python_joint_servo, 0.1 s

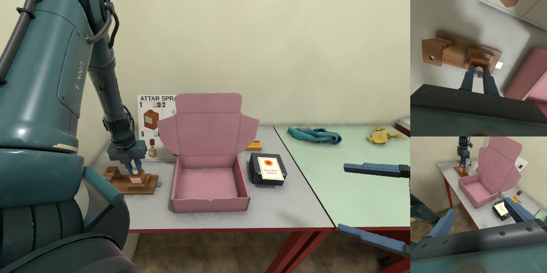R joints 31 28 -13 121 -90 85 -55, 404 -70 281, 9 89 -45, 92 10 39, 110. L joints 136 27 142 111 28 22 -31, 302 500 92, 1 0 -100, 64 -77 0, 21. Torso joints 462. Base. Head 34 36. Camera 101 49 555, 66 46 -59, 57 -82 0
right.servo_j([0.539, 0.491, -0.224, 2.110, -1.574, 1.489, -0.962])
right.gripper.move(0.110)
left.servo_j([2.373, 0.477, 2.474, 1.929, 0.487, 0.386, -0.548])
left.gripper.move(0.021)
torso.move(0.462)
base.move(0.000, 0.000, 0.000)
head.move(0.602, 0.636)

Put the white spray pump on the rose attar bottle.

right.servo_j([0.541, 0.491, -0.226, 2.110, -1.575, 1.489, -0.961])
left.servo_j([2.387, 0.494, 2.483, 1.933, 0.420, 0.364, -0.641])
left.gripper.move(0.011)
